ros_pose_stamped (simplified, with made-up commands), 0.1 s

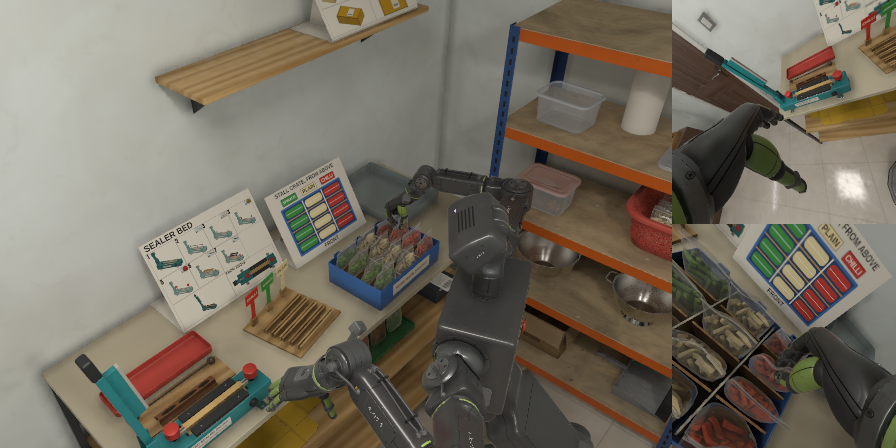R 385 -570 116, -12 5 -99, 98 -16 -13, 2, tips 14 38 124, 21 55 125, 4 54 125, -10 40 66, -21 39 59. L 307 358 345, 0 0 -100, -100 0 0, 96, tips 15 12 123, 21 -106 124, 4 -106 125, -13 -107 122, -28 -104 102. Base. Camera -59 1019 1361, 31 -74 -60, -93 -37 -4
right_pose: {position: {x: 0.3853, y: -0.5703, z: 0.1162}, orientation: {x: -0.760, y: -0.647, z: 0.030, w: 0.061}}
right_gripper: {position: 0.0017}
right_thumb: {thumb_x: 0.0144, thumb_y: 0.0377, thumb_z: 0.1243}
right_index: {index_x: 0.0214, index_y: 0.0545, index_z: 0.1250}
right_middle: {middle_x: 0.0043, middle_y: 0.0544, middle_z: 0.1245}
right_ring: {ring_x: -0.0098, ring_y: 0.0400, ring_z: 0.0661}
right_little: {little_x: -0.0212, little_y: 0.0393, little_z: 0.0591}
left_pose: {position: {x: 0.3072, y: 0.3584, z: 0.3449}, orientation: {x: 0.707, y: -0.707, z: 0.000, w: 0.000}}
left_gripper: {position: 0.0960}
left_thumb: {thumb_x: 0.0150, thumb_y: 0.0120, thumb_z: 0.1231}
left_index: {index_x: 0.0211, index_y: -0.1057, index_z: 0.1242}
left_middle: {middle_x: 0.0040, middle_y: -0.1062, middle_z: 0.1253}
left_ring: {ring_x: -0.0126, ring_y: -0.1069, ring_z: 0.1215}
left_little: {little_x: -0.0282, little_y: -0.1044, little_z: 0.1022}
base: {forward: 0.0000, left: 0.0000, turn_left: 0.000}

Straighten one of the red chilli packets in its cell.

right_pose: {position: {x: 0.3849, y: -0.5708, z: 0.1084}, orientation: {x: -0.760, y: -0.647, z: 0.030, w: 0.061}}
right_gripper: {position: 0.0000}
right_thumb: {thumb_x: 0.0149, thumb_y: 0.0412, thumb_z: 0.1233}
right_index: {index_x: 0.0208, index_y: 0.0524, index_z: 0.1245}
right_middle: {middle_x: 0.0044, middle_y: 0.0521, middle_z: 0.1234}
right_ring: {ring_x: -0.0098, ring_y: 0.0404, ring_z: 0.0655}
right_little: {little_x: -0.0214, little_y: 0.0398, little_z: 0.0589}
left_pose: {position: {x: 0.3070, y: 0.3583, z: 0.3450}, orientation: {x: 0.707, y: -0.707, z: 0.000, w: 0.000}}
base: {forward: 0.0000, left: 0.0001, turn_left: 0.000}
